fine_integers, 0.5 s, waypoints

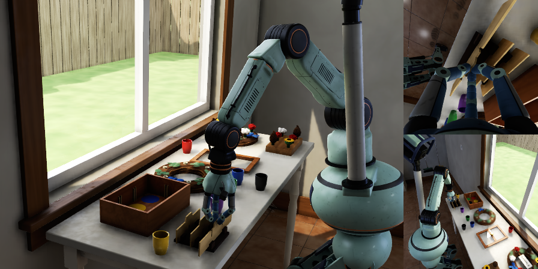R 235 465 72, 1 1 -100, 100 0 1, 0, tips 0 -8 146, 5 5 145, -5 5 146. Base. Camera -218 1627 716, 39 -87 -30, -91 -42 4
23510,46491,7234,-22185,-22181,-200,0,0,-818,14596,528,542,14451,-460,530,14562,0,0,0

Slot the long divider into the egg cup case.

26123,45937,15699,-22170,-22200,-228,4288,0,2308,12269,-2830,-1564,10970,2892,-1684,10908,-10,12,0
